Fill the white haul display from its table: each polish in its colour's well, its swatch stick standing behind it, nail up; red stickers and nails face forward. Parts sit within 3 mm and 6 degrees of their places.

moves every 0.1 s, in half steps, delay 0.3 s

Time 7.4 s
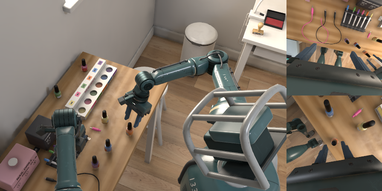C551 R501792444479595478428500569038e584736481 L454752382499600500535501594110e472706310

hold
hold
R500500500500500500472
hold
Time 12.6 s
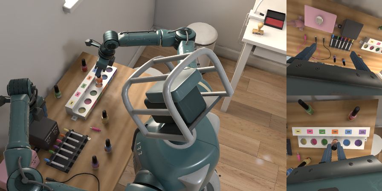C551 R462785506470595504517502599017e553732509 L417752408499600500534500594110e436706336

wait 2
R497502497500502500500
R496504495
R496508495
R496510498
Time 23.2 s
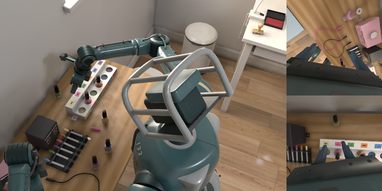C551 R437783483468595505519501598045e527738505 L430752353500600500457500590110e447709281

R467512507501528502500
R475510505501516502500
R484508503
R493506501
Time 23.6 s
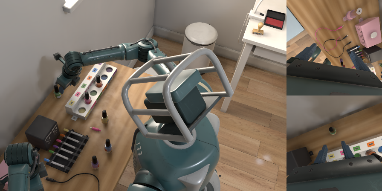C551 R427787484471594517551501586045e515739499 L430752353500600500457500590110e447709281

R497504500500500500500
hold
R500502500
hold
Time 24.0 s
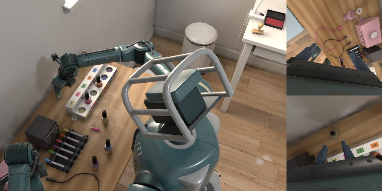C551 R424788485471594519556501583045e511740497 L430752353500600500457500590110e447709281

hold
R488500510
R473504520499500496500
R461520528498500494500
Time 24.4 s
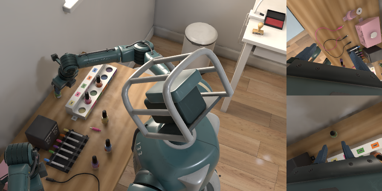C551 R424788485471594519556501583045e511741497 L430752353500600500457500590110e447709281

R459538529496500493490
R473542520
R489534509499500498482
R498520501
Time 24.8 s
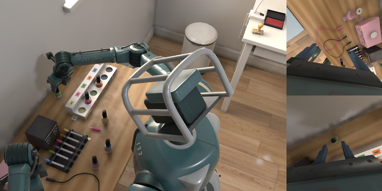C551 R418791490474595517556500583045e507741494 L430752353500600500457500590110e447709281

R500508500
hold
R500502500
R500500500501500502472
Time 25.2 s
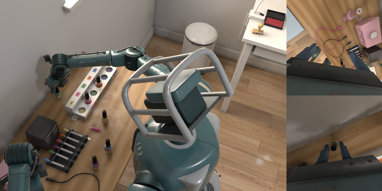C551 R415797491476596516556500583029e503743491 L430751353500600500457500590110e447709281

hold
R500500500
hold
hold
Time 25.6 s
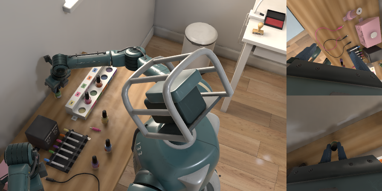C551 R415798491475595517556500583019e503743491 L430752353500600500457500590110e447709281

hold
R500482500500496500500
R502462499500490500500
R506450501500468500500
R511452501499446498500e521474522
R513460500500434500500
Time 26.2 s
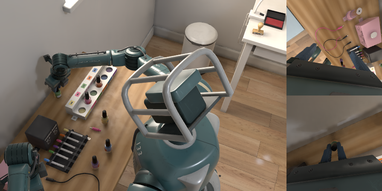C551 R415795491475595516554500584018e504743491 L430752353500600500457500590110e447709281

R513466500500430500500
R517474499500428500500
R521476500500428500500
R524480501502428499500
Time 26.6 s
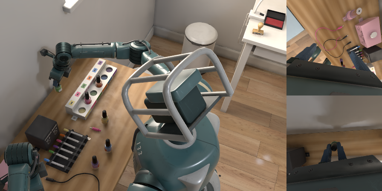C551 R418786491470595505517500599018e508738495 L430751353500600500457500590110e447709281

R524482501500426500500
R526484499500426500500
R528488500500428500500
R531490500501428502500e505486506
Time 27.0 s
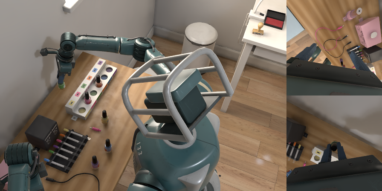C551 R422781491472596489464500593018e512737498 L430752353500600500457500590110e447709281

R531492500501428502500e500490503
R533494502500428500500e496496498
R531496500500428500500e489496496
R531498500500428500500e489492496
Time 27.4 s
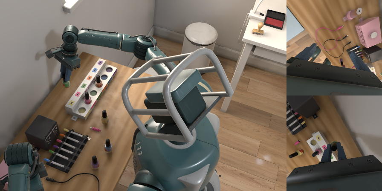C551 R429778491481595477421499561018e513735499 L430752353500600500457500590110e447709281

R531498500502428499500
R531500500500426500500
R533502502500428500500
R533502502501428502500
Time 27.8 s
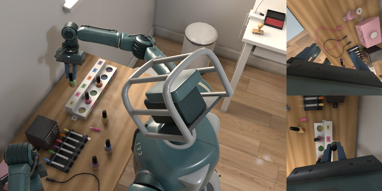C551 R435778491496595470401500512018e512734499 L430752353500600500457500590110e447709281

R533502502501428502500
R531502500500428500500
R531504500500428500500
R530506501500428500500e504484505
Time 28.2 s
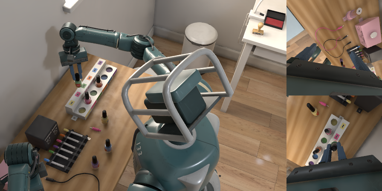C551 R442778492511596473409499459018e510734498 L430751353500600500457500590110e447709281

R531508503500428500500e509478508
R531510503500430500500e512488508
R531518503500434500500e515502508
R530526501499446498500e518508509
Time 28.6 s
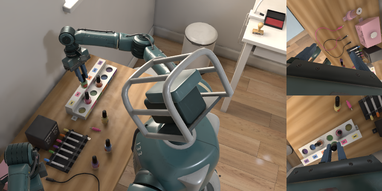C551 R449779492524596483443499418018e510733498 L430752353500600500457500590110e447709281

R525532502499460498500e518508509
R514530501500478500500
R506524501
R502514499
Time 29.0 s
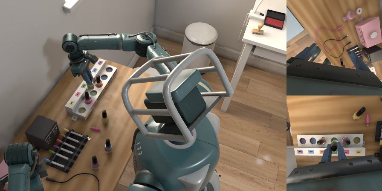C551 R456784492530595494484499401018e514732500 L430752353500600500457500590110e447709281

R500508500
hold
R500500500
hold
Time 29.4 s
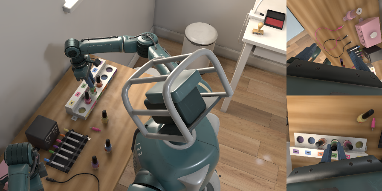C551 R457788492530595496490499400018e515733501 L430751353500600500457500590110e447709281

hold
R503502500500498497500
R504504502
R504506502500498497500
R504510502500500497500
R502518499
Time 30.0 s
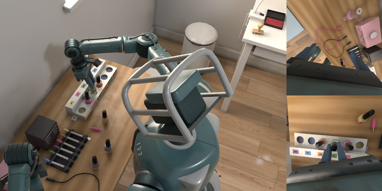C551 R457789492531595497491499400018e515734500 L430752353500600500457500590110e447709281

R500522500
R500522500
R503520500
R503512500
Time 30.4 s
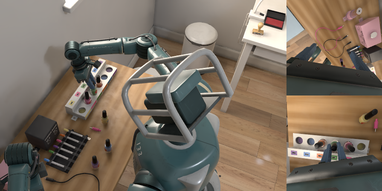C551 R458791492532595497491500400018e515735500 L430752353500600500457500590110e447709282

hold
R500502500
hold
hold
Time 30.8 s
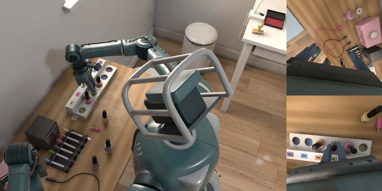C551 R458795492532595497491500400018e515736500 L430752353500600500457500590110e447709281

R500502500500500500512
hold
hold
hold
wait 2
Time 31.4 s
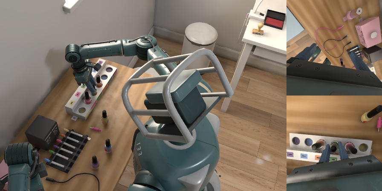C551 R458795492532595497491500400030e515736500 L430752353500600500457500590110e447709281

R500482500500500500516
R501462494
R500442466500504500500e497468503
R502438433500508500500e493460501
R500456401502516499500
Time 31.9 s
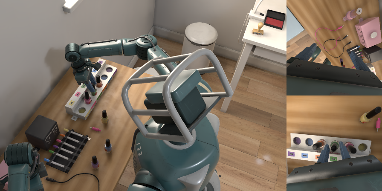C551 R458792492532595497491500400037e515736500 L430752353500600500457500590110e447709281

R501482379500524497500e477488488
R502498371499528498500e472490485
R503506370499530498500e468502480
R502510368499530498500e464514475
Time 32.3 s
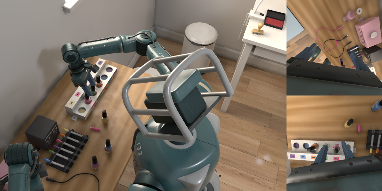C551 R458782476532595495483500402046e513730500 L430752353500600500457500590110e447709281

R502512368497530500500e460516471
R502514368499530498500e456510466
R502512371499528498500
R502510384499526498500
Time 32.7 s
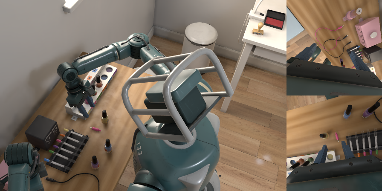C551 R459783448531594488462501408046e506730495 L430751353500600500457500590110e447709281

R502510399497520500500
R500510422498514501500
R501508442
R500508463500502500500
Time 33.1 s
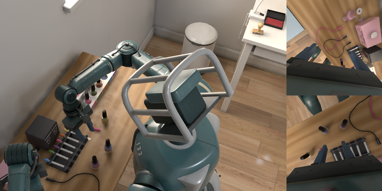C551 R459786421529594481444501417046e496733487 L430752353500600500457500590110e447709281

R500508479
R499504490
R499502496
hold
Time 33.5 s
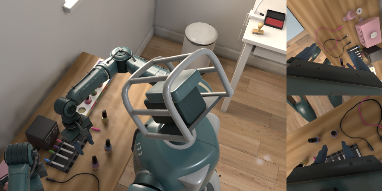C551 R460788410528594480441500419046e491735481 L430751353500600500457500590110e447709282

hold
hold
R509500495503500503500
R518502487506500510500
R530510480516500523500
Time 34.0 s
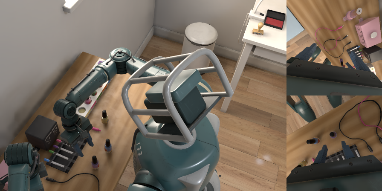C551 R459788409528594480441500419046e490736480 L430752353500600500457500590110e447709281

R535520476524502532500e488476489
R529530478524500532500
R517538486520500527490
R508534494511500517500
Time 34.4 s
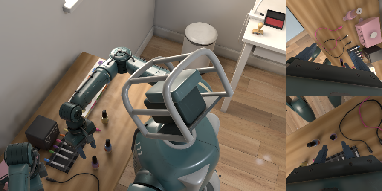C551 R463789407520597486441500419046e490735480 L430752353500600500457500590110e447709281

R503524497502500506487
R500514500
R501506502500500500471
R501502502
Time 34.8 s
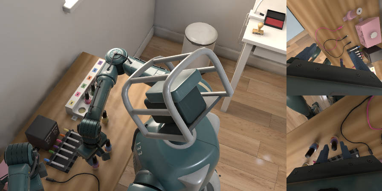C551 R468796403500600500440500420036e486733476 L430752353500600500457500590110e447709281

hold
hold
hold
hold
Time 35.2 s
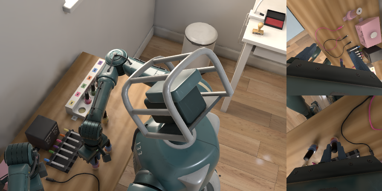C551 R468798403500600500440500420019e487734476 L430752353500600500457500590110e447709281

R500482500
R500460503
R501430517
R501408536500502500500
R502410568500506500500
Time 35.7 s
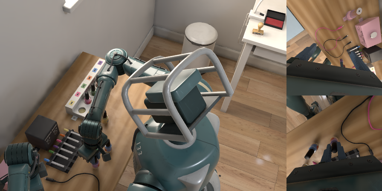C551 R468795404500600500440500420018e487733476 L430752353500600500457500590110e447709281

R504430596500508500500
R505454615499508498500
R506474623502508499500e594488575
R506488625502508499500e598492564 Le500500500
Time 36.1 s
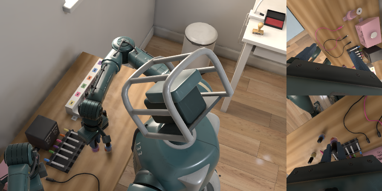C551 R468778414499600500438499421018e492724483 L430752353500600500457500590110e447709281

R506498625502510499500e601496556
R504500627500510500500
R504498627500510500500
R506500625502510499500
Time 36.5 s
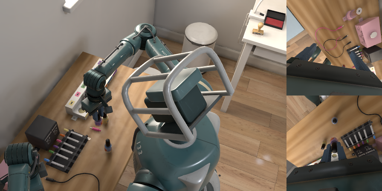C551 R469773441500600499433499425018e512721499 L430752353500600500457500590110e447708281

R506500625503508500500
R506500625501508502500
R507500627500510500500
R505500628500510500500e544494503
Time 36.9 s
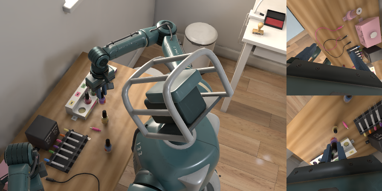C551 R471773468500600499428500431018e532723507 L430751353500600500457500590110e447709281

R504500627500508500500
R504504624503508500500
R506510623503508500500
R505524618500508500500
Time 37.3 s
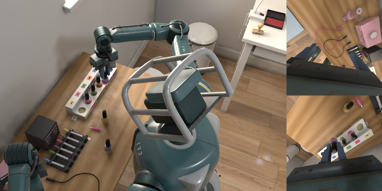C551 R472773496500600498423499436018e545723509 L430751353500600500457500590110e447709281

R503540604500506500500
R501552572
R499554540
R497544515
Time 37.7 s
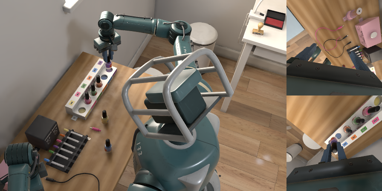C551 R473777522500600498420499440018e547724509 L430752353500600500457500590110e447709281

R498530504
R499516498
R499508498
hold
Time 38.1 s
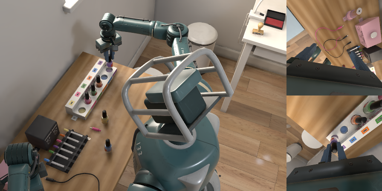C551 R474787530500600499420499441018e545727509 L430752353500600500457500590110e447709281

hold
hold
R499508498499502498500
R497518497
R497524497
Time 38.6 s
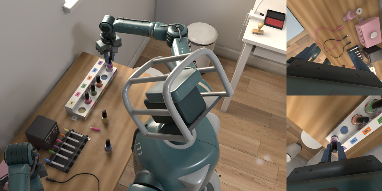C551 R473788530500600499420499441018e545727509 L430752353500600500457500590110e447709281

R500524500
R500522500
R500518500499500498500
R500512500499500498500
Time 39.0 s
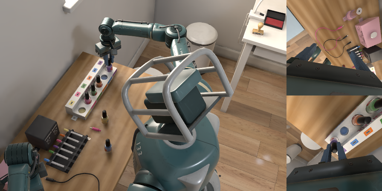C551 R473792529501600498419500441018e544728509 L430752353500600500457500590110e447709281

hold
hold
R500500500
hold
hold
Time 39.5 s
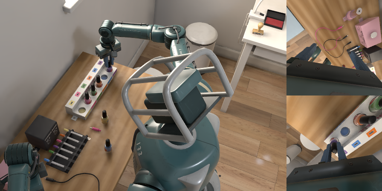C551 R473795529501600498419500441018e543730509 L430752353500600500457500590110e447709281

hold
R500500500500500500511
hold
hold
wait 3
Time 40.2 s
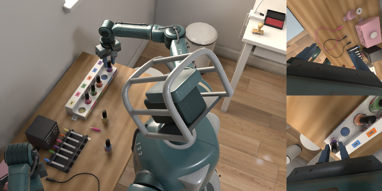C551 R473795529501600498419500441029e543730509 L430752353500600500457500590110e447709281

R500484500500500500516
R501466494
R499446467499496498500
R497438434497492497500
R495454403495482497500
R494478383492472494500
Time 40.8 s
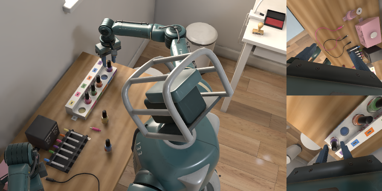C551 R473792529501600498419500441044e544729509 L430752353500600500457500590110e447709281

R493494373491464492500
R492502371491462489500e463500497
R495508372491462489500e451496494
R493510373493460488500
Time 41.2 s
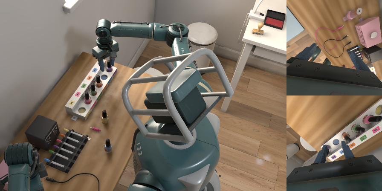C551 R472782510504600495427500431045e545727509 L430751353500600500457500590110e447709281

R493510373493460488500
R491508374493462488500
R493508376494462487500
R493508376495462488500
